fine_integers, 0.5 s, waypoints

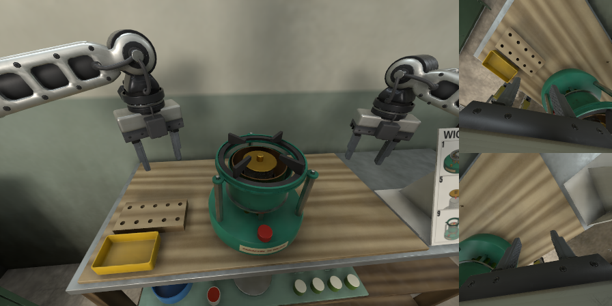R 437 -432 183, 0 0 -100, -50 -87 0, 60. L 462 84 222, 0 -1 -100, 43 -90 1, 60. Base. Camera 127 -14 459, 81 -14 -58, -17 -99 0
43727,-43195,18253,30359,-8064,4,5962,46177,8368,22168,30571,6882,15,5978,0,0,0

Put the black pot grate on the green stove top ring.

43726,-43204,18258,30353,-8064,5,5962,48608,14480,18306,30882,5557,28,5978,0,5,2
